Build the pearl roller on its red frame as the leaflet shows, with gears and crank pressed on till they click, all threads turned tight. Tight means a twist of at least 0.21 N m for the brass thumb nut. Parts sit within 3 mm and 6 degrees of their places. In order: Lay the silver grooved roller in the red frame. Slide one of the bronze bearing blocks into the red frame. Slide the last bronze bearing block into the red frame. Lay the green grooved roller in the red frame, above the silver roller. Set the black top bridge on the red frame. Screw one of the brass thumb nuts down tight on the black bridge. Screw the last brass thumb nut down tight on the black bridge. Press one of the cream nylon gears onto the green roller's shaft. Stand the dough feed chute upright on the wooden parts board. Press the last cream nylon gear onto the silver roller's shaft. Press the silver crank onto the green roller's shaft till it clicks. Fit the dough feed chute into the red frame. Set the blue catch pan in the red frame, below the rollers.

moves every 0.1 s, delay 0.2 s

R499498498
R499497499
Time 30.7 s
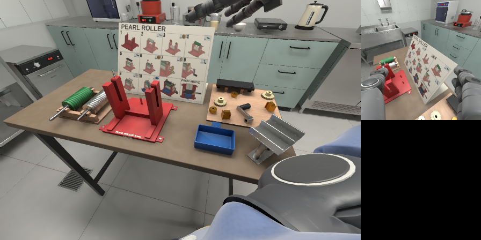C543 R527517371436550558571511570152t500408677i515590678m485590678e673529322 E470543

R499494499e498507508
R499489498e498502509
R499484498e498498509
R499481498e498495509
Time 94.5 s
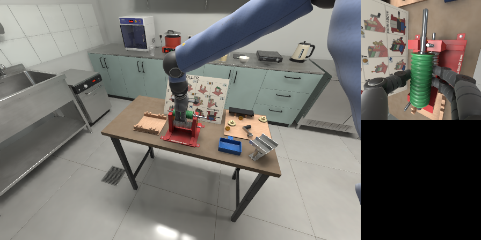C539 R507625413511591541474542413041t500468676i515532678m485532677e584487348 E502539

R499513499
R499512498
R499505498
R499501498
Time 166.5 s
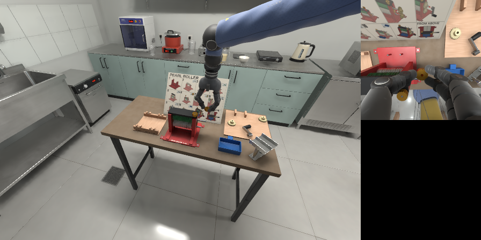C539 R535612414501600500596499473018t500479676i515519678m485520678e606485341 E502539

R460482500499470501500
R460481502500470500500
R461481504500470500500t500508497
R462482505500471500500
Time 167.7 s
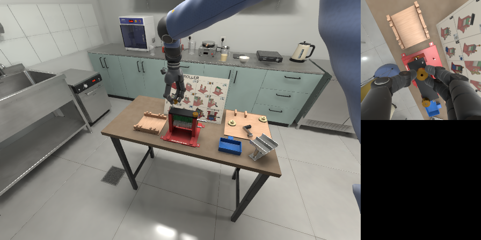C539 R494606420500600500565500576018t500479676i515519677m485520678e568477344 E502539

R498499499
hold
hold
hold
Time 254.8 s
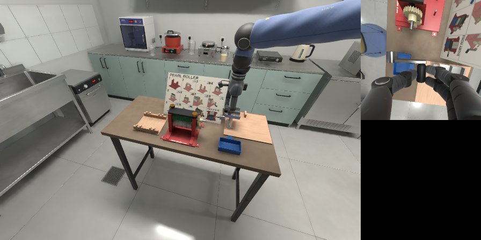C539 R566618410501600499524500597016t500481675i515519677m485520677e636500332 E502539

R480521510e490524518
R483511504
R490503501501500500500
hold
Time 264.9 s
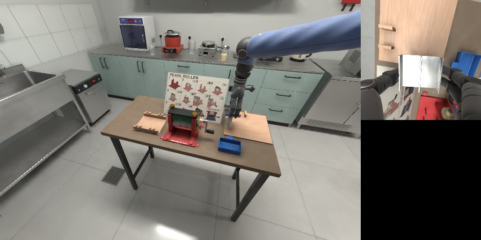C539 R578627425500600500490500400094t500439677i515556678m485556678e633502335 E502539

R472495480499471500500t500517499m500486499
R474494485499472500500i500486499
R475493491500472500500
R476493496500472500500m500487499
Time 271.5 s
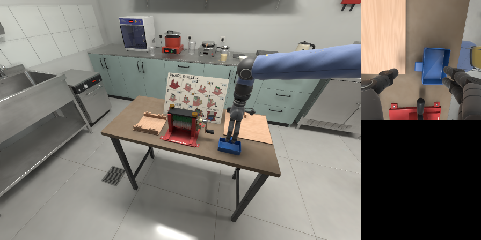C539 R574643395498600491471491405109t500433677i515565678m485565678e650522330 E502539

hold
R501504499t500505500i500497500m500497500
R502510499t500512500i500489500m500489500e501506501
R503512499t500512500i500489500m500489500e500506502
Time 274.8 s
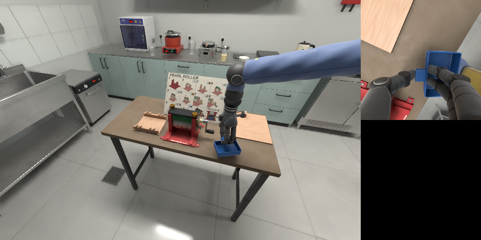C539 R559645382502600492523492403023t500477676i515523678m485523678e642517336 E502539

R470497482499472500500
R470497483499472500500e476491513
R471498484500472500500e476491512
R471498486500472500500e478493511
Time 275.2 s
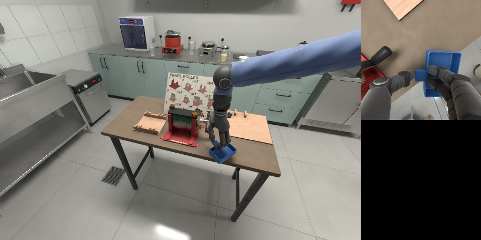C539 R546645374506600493562491422023t500477676i515523678m485523678e632513341 E502539

R472498488500472500500e477495511
R473497490500472500500e477494510
R473497491499472500500e476494510
R474498492499473500500e476496510
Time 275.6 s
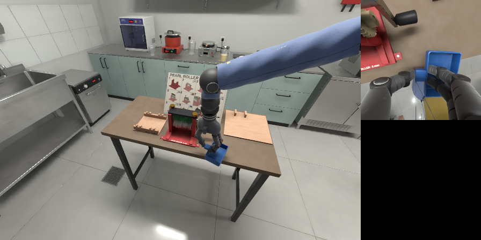C539 R535644369508600497589491455023t500477676i515523678m485523678e621509346 E502539

R474498493500473500500e477495509
R475498495500472500500e478496508
R475498496500472500500e478495507
R476498498500472501500e479495505
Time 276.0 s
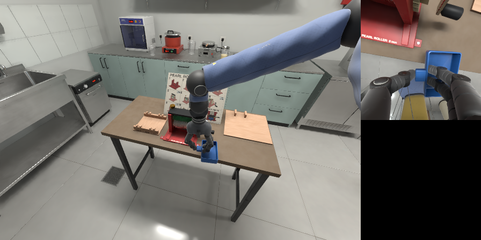C539 R523644367509600500600491497023t500477676i515523678m485523678e609507350 E502539

R476497499500472501500
R476497501500472500500
R477498502501472500500
R477498504501472500500
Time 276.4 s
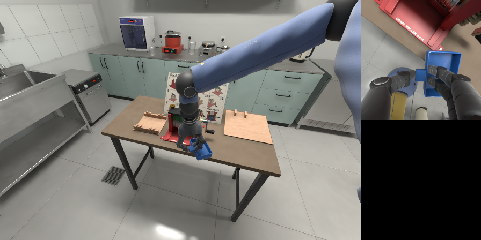C539 R513643367508600503591491539023t500477676i515523678m485523678e599503353 E502539

R478497505500472500500
R478497507500472500500e482495502
R479498508500472500500e483495502
R480499510501473500500e486497502
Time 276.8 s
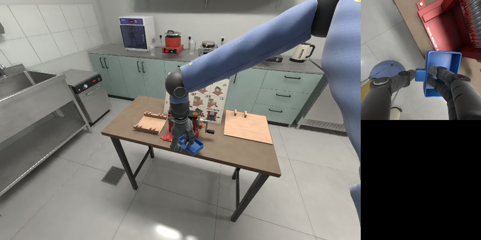C539 R504643370506600506566491574023t500477676i515523678m485523678e591501354 E502539

R482500512501474500500
R487505515500480501500
R495512519500487501500
R499512514500493500500
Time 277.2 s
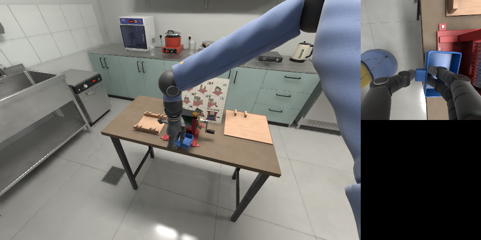C539 R496644376503600508534492593023t500477676i515523678m485523678e585500355 E502539

R499505506
hold
R499498498501500500500
hold
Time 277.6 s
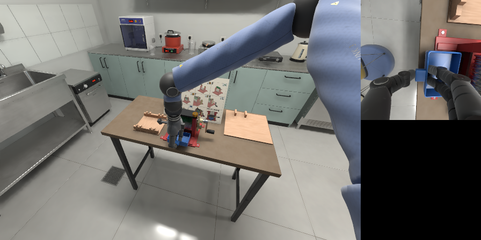C539 R496648379503600507528492596023t500477676i515523678m485523678e584503356 E502539

R500498500501500500500
hold
R499499499
hold
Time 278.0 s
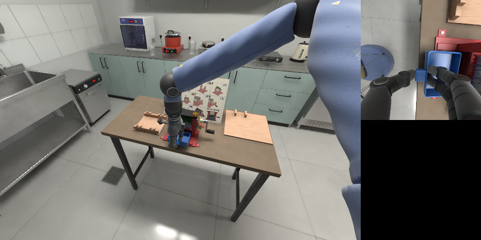C539 R496648380502600508528491596023t500477676i515523678m485523678e584503356 E502539

hold
R499499498t500515495
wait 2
R500501502
R500504505
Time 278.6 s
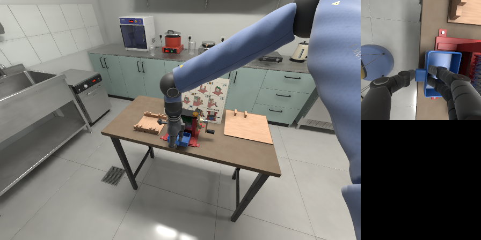C539 R496648379502600508528491596023t500477676i515523678m485523678e584503356 E502539

R500507504
R500508501501500499500
R501505503t500514495i500488496m500488496
R502501508
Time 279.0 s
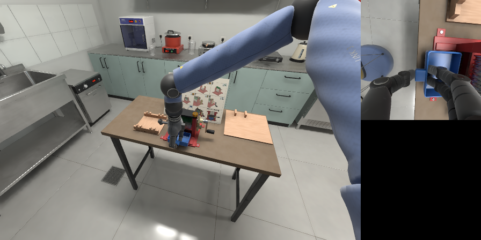C539 R497650381503600509528491595023t500477676i515523678m485523678e584505357 E502539

R503499512500500500500
R504499514
R503499513
R502498511
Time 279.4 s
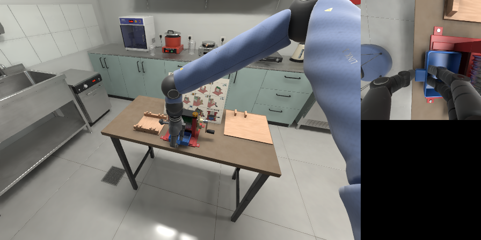C539 R498652386503600509528491595024t500477676i515523678m485523678e585506357 E502539

R502498509
R501498506
hold
hold
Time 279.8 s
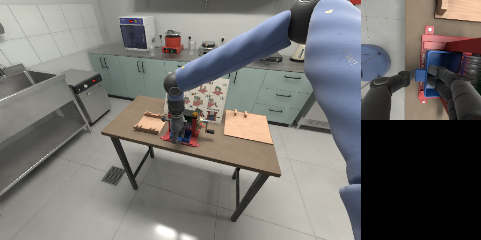C539 R500652390503600509528491595024t500477676i515523678m485523678e585507357 E502539

R499499499
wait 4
R499498500
hold
hold
Rt500510496i500491497m500491497
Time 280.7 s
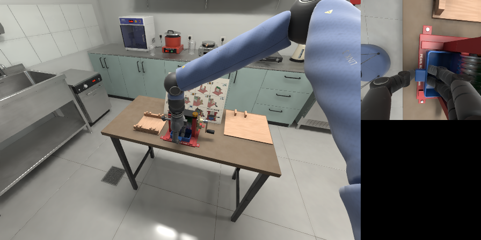C539 R500652391503600509528491595024t500476676i515523678m485523678e585507357 E502539

R499500499t500504499i500497499m500497499
Rt500499500i500501500m500501500
Rt500498500i500502500m500502500
R499497499t500497500i500503500m500503500
R499494499t500496500i500504500m500504500
R499491499t500495500i500505500m500505500e500494498
R499488499
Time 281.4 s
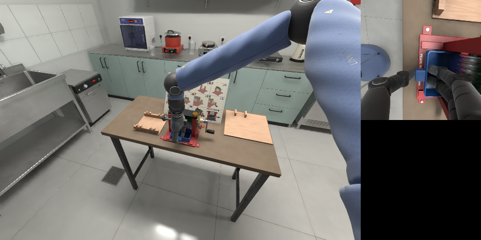C539 R500651391503600509528491595031t500473677i515526678m485526678e585506357 E502539

R499487499m500502500
R499487499t500499500
R499487498
R499488496
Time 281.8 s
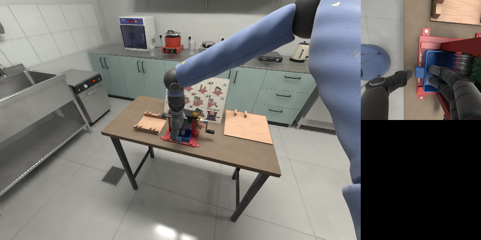C539 R500646391503600509528491595038t500469677i515530678m485530678e586502356 E502539

R498488494
R496487491
R494479485
R493467480
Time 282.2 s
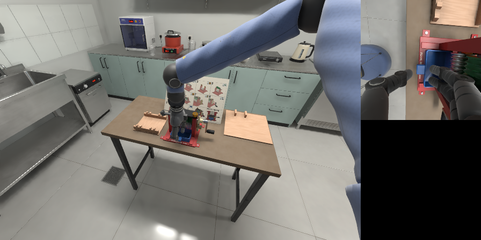C539 R499641389503600509528490595038t500469677i515530678m485530678e586499354 E502539

R493452478
R493442479e504464479
R493441482e504464478
R495446486e504470480
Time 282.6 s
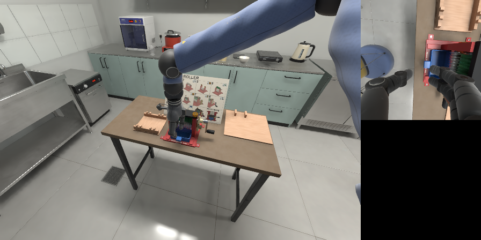C539 R497622380503599510528490595039t500469677i515530678m485530678e588486347 E502539

R497462492e503481486
R497477496e502490492
R498488498e501496497
hold
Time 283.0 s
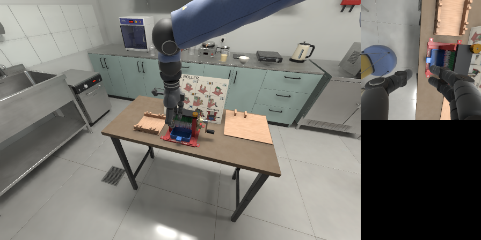C539 R495604377503600509528490595039t500469677i515530678m485530678e590476340 E502539

hold
hold
R499498499
hold
hold
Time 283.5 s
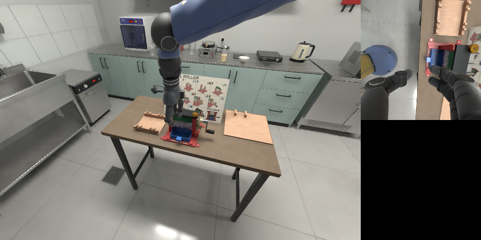C539 R495603376503600509528491595039t500469677i515530678m485530678e590475339 E502539

hold
hold
hold
hold
